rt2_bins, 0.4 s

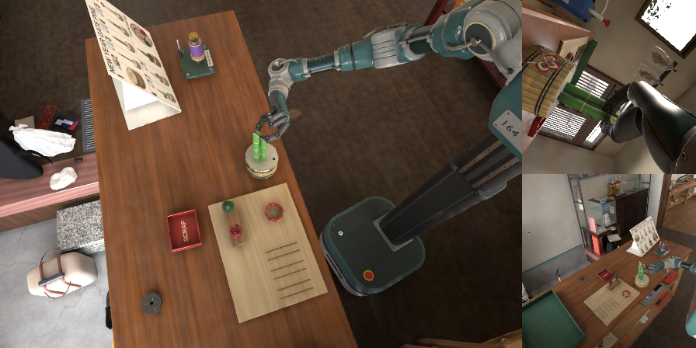R 413 -397 155, 96 26 -9, -25 96 11, 13, tips 15 34 123, 24 61 125, 6 62 125, -10 43 56, -22 42 50. Base. Camera 655 35 968, -21 -36 -91, -88 48 1

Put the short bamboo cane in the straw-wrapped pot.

0 129 128 123 128 128 128 255 128 128 128 128 128 128 128 128 128 128 128 128 128 128 128 128 128 128
